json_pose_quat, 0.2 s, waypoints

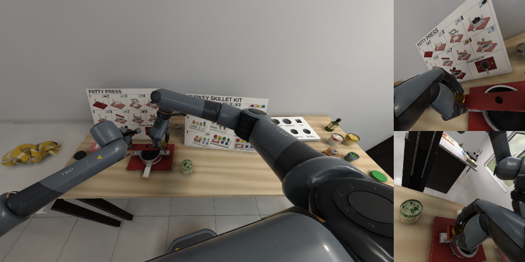R 537 32 128, 1 0 -100, -71 70 -1, 22, tips 16 27 123, 25 65 125, 6 65 125, -13 40 59. L 581 195 128, 1 -2 -100, -97 -26 0, 21, tips 16 -28 123, 25 -65 124, 6 -66 124, -13 -40 61. Base. Camera 126 -21 645, 65 -18 -74, -27 -96 0
{"right": {"position": [0.537, 0.032, 0.128], "rotation": [0.003, -0.385, 0.923, -0.002], "gripper": 0.022, "thumb": [0.016, 0.027, 0.123], "index": [0.025, 0.065, 0.125], "middle": [0.006, 0.065, 0.125], "ring": [-0.013, 0.040, 0.059]}, "left": {"position": [0.581, 0.195, 0.128], "rotation": [0.006, 0.793, -0.609, 0.008], "gripper": 0.021, "thumb": [0.016, -0.028, 0.123], "index": [0.025, -0.065, 0.124], "middle": [0.006, -0.066, 0.124], "ring": [-0.013, -0.040, 0.061]}, "base": [0.000, 0.000, 0.000]}

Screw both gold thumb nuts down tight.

{"right": {"position": [0.536, 0.032, 0.128], "gripper": 0.007, "thumb": [0.018, 0.043, 0.119], "index": [0.024, 0.058, 0.123], "middle": [0.006, 0.057, 0.122], "ring": [-0.013, 0.041, 0.057]}, "left": {"position": [0.582, 0.196, 0.128], "rotation": [0.006, 0.794, -0.608, 0.009], "gripper": 0.006, "thumb": [0.019, -0.046, 0.118], "index": [0.024, -0.058, 0.122], "middle": [0.006, -0.058, 0.121], "ring": [-0.013, -0.041, 0.058]}}
